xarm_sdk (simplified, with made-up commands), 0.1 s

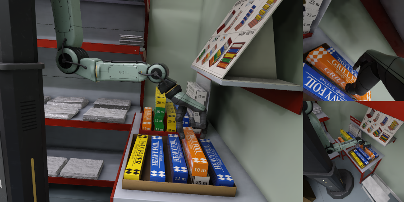R 304 -472 904, -11 -20 -97, 61 -79 10, 35, tips 19 19 149, 20 93 150, 8 52 90, -14 49 79. Base. Camera -382 -790 1210, 77 59 -25, 62 -78 7
arm.set_servo_cartesian([304.4, -471.7, 904.4, 174.3, 12.1, 36.3])
arm.set_gripper_position(255)
arm.move_thumb(19.3, 19.1, 148.7)
arm.move_index(19.6, 93.1, 150.0)
arm.move_middle(7.9, 52.5, 89.6)
arm.move_ring(-13.6, 48.5, 79.5)
base.move(0.0, 0.0, 0.0)

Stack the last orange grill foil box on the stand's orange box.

arm.set_servo_cartesian([305.6, -471.5, 883.0, 173.6, 11.9, 36.2])
arm.set_gripper_position(245)
arm.move_thumb(19.3, 19.3, 148.7)
arm.move_index(19.6, 92.1, 150.0)
arm.move_middle(7.8, 52.5, 89.7)
arm.move_ring(-13.6, 48.7, 78.8)
base.move(0.1, 0.1, 0.0)
